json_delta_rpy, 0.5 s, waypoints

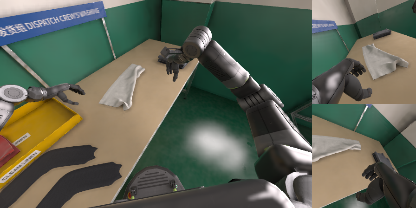R 543 -159 223, 0 0 -100, 99 17 0, 49, tips 15 15 125, 21 79 126, 4 79 126, -13 80 122, -28 82 109. L 541 356 122, 10 -38 -92, -91 34 -24, 50, tips 15 -15 124, 21 -80 125, 4 -80 125, -12 -80 122, -28 -82 109. Base. Head -8 48. Camera 98 -10 556, 62 -9 -78, -14 -99 1

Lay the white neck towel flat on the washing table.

{"right": {"position": {"x": -0.3, "y": 0.0, "z": -0.4}, "rotation": {"roll": 0.1, "pitch": 0.0, "yaw": 0.0}, "thumb": {"thumb_x": 0.1, "thumb_y": 0.0, "thumb_z": 0.0}, "index": {"index_x": 0.0, "index_y": 0.2, "index_z": 0.0}, "middle": {"middle_x": 0.0, "middle_y": 0.1, "middle_z": 0.0}, "ring": {"ring_x": 0.0, "ring_y": -0.2, "ring_z": 0.0}, "little": {"little_x": 0.1, "little_y": 0.2, "little_z": 0.0}}, "left": {"position": {"x": 45.6, "y": -55.4, "z": 7.1}, "rotation": {"roll": 13.4, "pitch": -0.1, "yaw": -15.9}, "thumb": {"thumb_x": -0.1, "thumb_y": 0.4, "thumb_z": 0.0}, "index": {"index_x": 0.0, "index_y": -0.2, "index_z": -0.2}, "ring": {"ring_x": 0.0, "ring_y": -0.1, "ring_z": 0.0}, "little": {"little_x": 0.5, "little_y": 0.0, "little_z": 0.4}}, "base": {"forward": 0.0, "left": -0.1, "turn_left": 0.0}}
